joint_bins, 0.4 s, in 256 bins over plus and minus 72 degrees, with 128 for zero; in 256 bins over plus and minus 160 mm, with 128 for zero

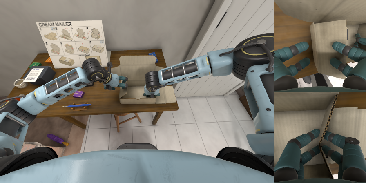R joints 97 21 -126 105 -112 61 4, 458 -88 18, 29 -9 -95, -3 -100 9, 0, tips 19 -7 131, 19 8 125, -19 10 126, -19 -4 125. L joints 45 46 -57 119 -125 77 -31, 462 104 94, 31 -29 -91, -8 -96 28, 41, tips 19 29 113, 19 -28 112, -19 -28 113, -19 28 112. Torso joints 675. Base. Head 0 58. Camera 118 2 581, 53 0 -85, 0 -100 0

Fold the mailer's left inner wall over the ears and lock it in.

129 128 131 126 137 129 120 0 128 128 128 128 128 128 128 128 128 128 128 128 133 112 114 117 113 146 138 92 128 128 128 128 128 128 128 128 128 128 128 128 128 128 128 128 128 128
